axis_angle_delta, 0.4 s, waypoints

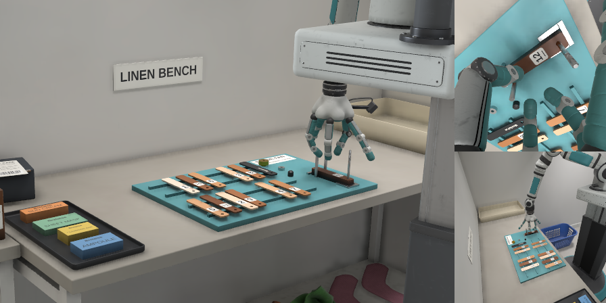R 405 -363 89, 1 0 -100, 23 97 0, 36, tips 0 -26 146, 104 -34 136, 16 21 146, -15 21 146, -101 -33 139. Camera -512 1264 596, 59 -77 -27, -79 -61 3

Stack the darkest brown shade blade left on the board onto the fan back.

position: 3.3 15.3 0.3; rotation: 0.65 0.71 0.28 0.3; gripper: 3.8; thumb: 0.0 0.0 0.0; index: 0.9 -0.3 -0.7; middle: 0.0 0.0 0.0; ring: 0.0 0.0 0.0; little: -1.1 -0.3 -1.0
